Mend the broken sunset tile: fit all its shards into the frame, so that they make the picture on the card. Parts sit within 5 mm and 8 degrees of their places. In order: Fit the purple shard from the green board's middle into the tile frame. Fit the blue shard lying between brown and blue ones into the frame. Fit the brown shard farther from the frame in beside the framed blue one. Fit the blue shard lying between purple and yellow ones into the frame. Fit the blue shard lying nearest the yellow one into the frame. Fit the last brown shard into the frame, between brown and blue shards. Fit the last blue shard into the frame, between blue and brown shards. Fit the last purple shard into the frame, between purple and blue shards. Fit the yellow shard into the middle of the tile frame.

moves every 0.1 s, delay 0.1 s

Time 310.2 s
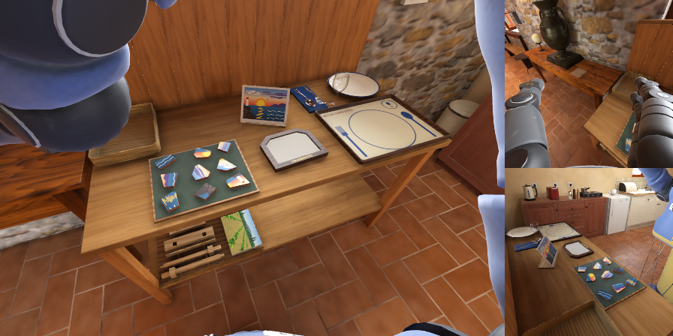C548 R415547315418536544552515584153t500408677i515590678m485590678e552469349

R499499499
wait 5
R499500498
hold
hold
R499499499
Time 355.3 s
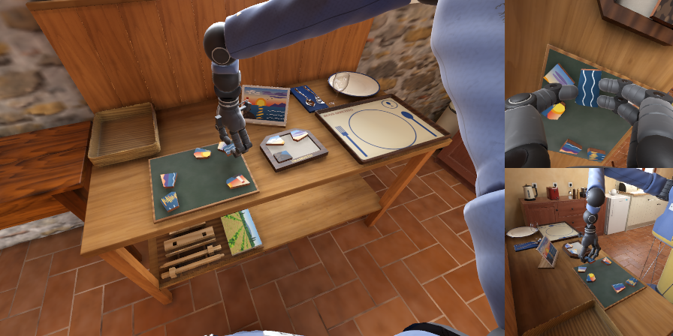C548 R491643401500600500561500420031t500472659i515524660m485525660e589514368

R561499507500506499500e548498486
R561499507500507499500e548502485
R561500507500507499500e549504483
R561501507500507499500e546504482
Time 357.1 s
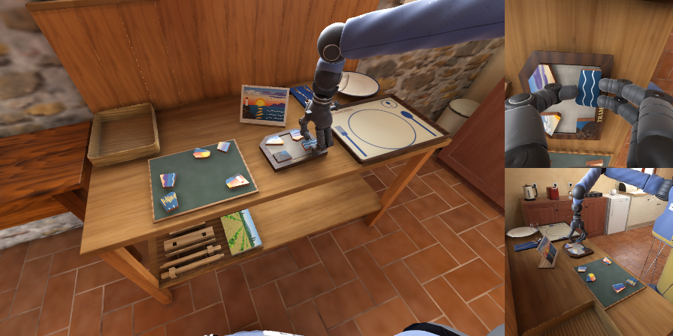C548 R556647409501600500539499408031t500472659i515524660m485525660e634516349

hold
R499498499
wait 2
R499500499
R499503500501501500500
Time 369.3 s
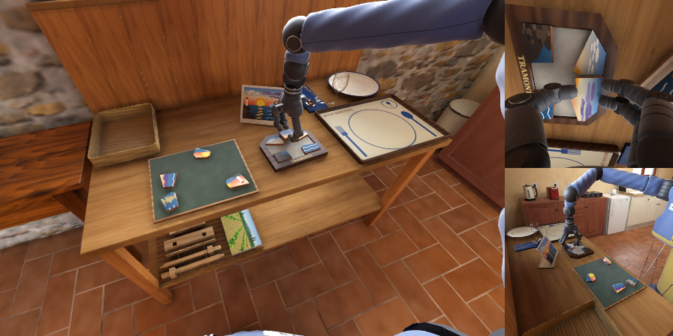C548 R535648424501600500458500591035t500471659i515528660m485527660e616527362

R499505500
R499505499
R500505499
R499504500
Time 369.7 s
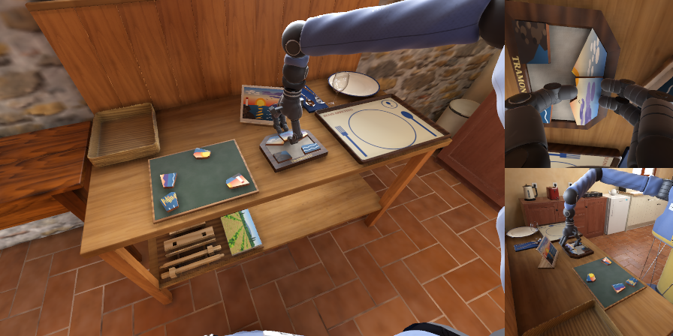C548 R535651424501600500458500591035t500471659i515528660m485527660e616529362

R499502500
hold
hold
Rt500505498i500496498m500496498
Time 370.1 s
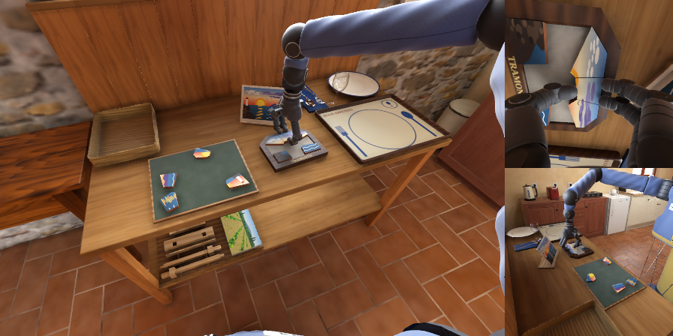C548 R535652424501600500458500591035t500471659i515528660m485527660e616530363

Rt500502500i500499500m500499500
Rt500499500i500501500m500501500
Rt500498500i500503500m500503500
Rt500497500
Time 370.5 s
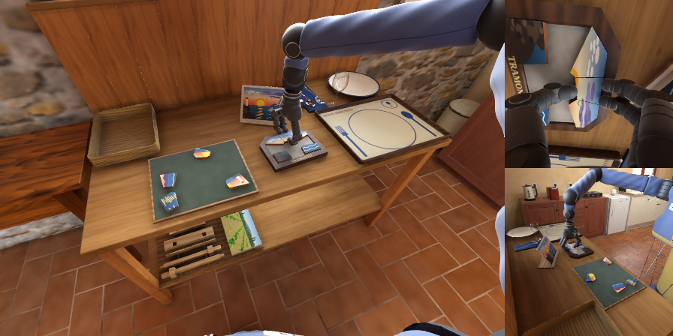C548 R535652424501600500458500591036t500470659i515528660m485528660e616530363

Rt500497500i500503500m500503500
hold
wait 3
R499496499
R499494499
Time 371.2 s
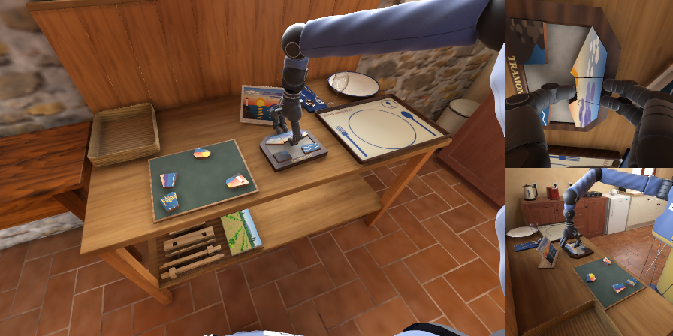C548 R535652424501600500458500591042t500467659i515531660m485531660e616529363

R499490499
R498488499501500500500t500497499i500503500m500503500
R496486495504500501500m500504500
R492485489507499501500t500497500
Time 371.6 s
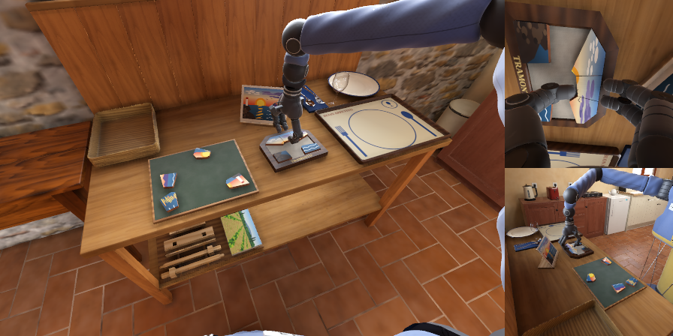C548 R534648424500600501458499591044t500466659i515532660m485532660e618527361

R485485480512498502500e516491490
R477486470517497502500
R470487462518496503500
R465489457516495504500
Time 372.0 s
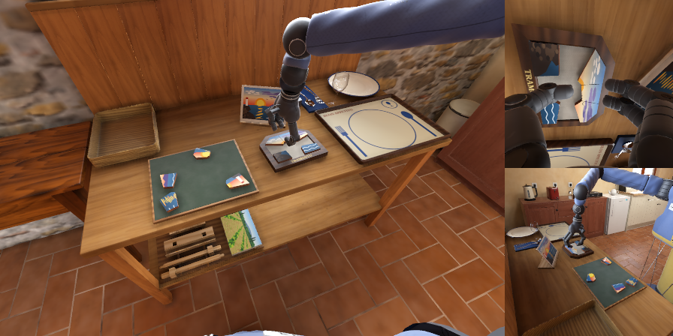C548 R527642415497598522455479587048t500464659i515534660m485535660e624524357

R463493456510495504500e495500502
R463497457504494502500e486497507
R462500457500494501500e478498511
R463501457496495500500e473500513
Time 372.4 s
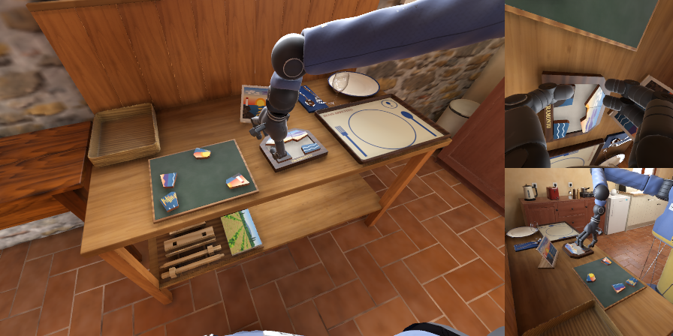C548 R512640399491593534450466580048t500464659i515534660m485535660e620522359

R463504458490495498500e466500515
R463507460485494496500e459500516
R467509465483495494500
R473510472483496493500
